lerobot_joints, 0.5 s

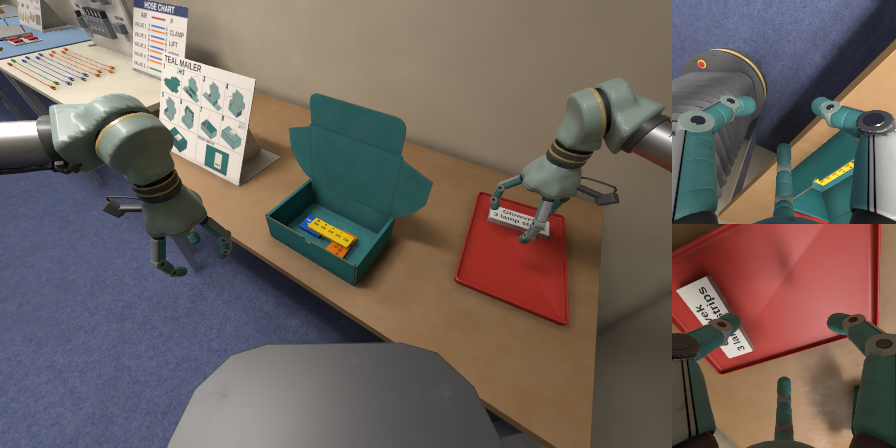R joints 88 59 -84 87 -130 116 68, 516 -411 907, -1 0 -100, -19 98 1, 99, tips 0 -57 147, 50 29 147, -50 29 146. L joints 109 53 -108 121 -112 99 66, 414 251 928, -1 0 -100, 86 50 -1, 66, tips 0 41 146, 36 -21 147, -35 -20 147. Torso joints 304. Base. Head -1 47. Camera 105 -1 1338, 68 -1 -73, -1 -100 0
{"right_j1.pos": 88.1, "right_j2.pos": 58.9, "right_j3.pos": -83.7, "right_j4.pos": 86.8, "right_j5.pos": -129.7, "right_j6.pos": 116.2, "right_j7.pos": 68.3, "right_grip.pos": 69, "right_thumb_x.pos": 0.0, "right_thumb_y.pos": -57.5, "right_thumb_z.pos": 146.6, "right_index_x.pos": 49.5, "right_index_y.pos": 28.7, "right_index_z.pos": 146.7, "right_middle_x.pos": -49.6, "right_middle_y.pos": 28.8, "right_middle_z.pos": 146.5, "left_j1.pos": 109.1, "left_j2.pos": 53.2, "left_j3.pos": -107.6, "left_j4.pos": 121.5, "left_j5.pos": -111.5, "left_j6.pos": 98.8, "left_j7.pos": 65.8, "left_grip.pos": 46, "left_thumb_x.pos": 0.0, "left_thumb_y.pos": 40.6, "left_thumb_z.pos": 146.5, "left_index_x.pos": 35.8, "left_index_y.pos": -20.6, "left_index_z.pos": 146.8, "left_middle_x.pos": -35.2, "left_middle_y.pos": -20.4, "left_middle_z.pos": 146.8, "t1.pos": 303.7, "forward.pos": 0.0, "left.pos": 0.0, "turn_left.pos": 0.0, "pan.pos": -0.5, "tilt.pos": 47.0}

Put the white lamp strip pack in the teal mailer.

{"right_j1.pos": 89.7, "right_j2.pos": 45.7, "right_j3.pos": -86.4, "right_j4.pos": 45.8, "right_j5.pos": -129.4, "right_j6.pos": 112.3, "right_j7.pos": 51.1, "right_grip.pos": 70, "right_thumb_x.pos": 0.0, "right_thumb_y.pos": -57.6, "right_thumb_z.pos": 146.6, "right_index_x.pos": 50.2, "right_index_y.pos": 28.5, "right_index_z.pos": 146.7, "right_middle_x.pos": -50.3, "right_middle_y.pos": 28.6, "right_middle_z.pos": 146.4, "left_j1.pos": 109.1, "left_j2.pos": 53.2, "left_j3.pos": -107.6, "left_j4.pos": 121.6, "left_j5.pos": -111.5, "left_j6.pos": 98.8, "left_j7.pos": 65.9, "left_grip.pos": 47, "left_thumb_x.pos": 0.0, "left_thumb_y.pos": 40.8, "left_thumb_z.pos": 146.5, "left_index_x.pos": 36.0, "left_index_y.pos": -20.8, "left_index_z.pos": 146.8, "left_middle_x.pos": -35.5, "left_middle_y.pos": -20.4, "left_middle_z.pos": 146.8, "t1.pos": 303.7, "forward.pos": 0.0, "left.pos": 0.2, "turn_left.pos": 0.0, "pan.pos": -0.5, "tilt.pos": 47.0}
